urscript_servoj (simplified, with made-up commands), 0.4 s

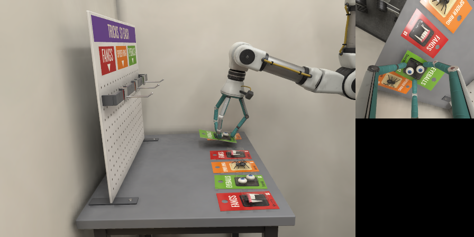R joints -6 1 19 117 -1 -99 -2, 365 -426 868, 19 -12 -98, 94 -28 21, 54, tips 0 -33 199, 30 16 199, -29 16 199. Torso joints 545. Base. Camera 808 487 1192, -28 -93 -25, -95 30 -5
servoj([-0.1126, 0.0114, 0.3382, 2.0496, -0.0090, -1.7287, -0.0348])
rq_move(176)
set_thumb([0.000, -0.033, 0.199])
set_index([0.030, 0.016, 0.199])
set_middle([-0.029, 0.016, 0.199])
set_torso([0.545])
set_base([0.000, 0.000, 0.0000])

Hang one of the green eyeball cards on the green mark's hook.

servoj([-0.1966, -0.0459, 0.3024, 2.0830, -0.1269, -1.3062, 0.0027])
rq_move(197)
set_thumb([0.000, -0.029, 0.198])
set_index([0.021, 0.012, 0.197])
set_middle([-0.021, 0.012, 0.198])
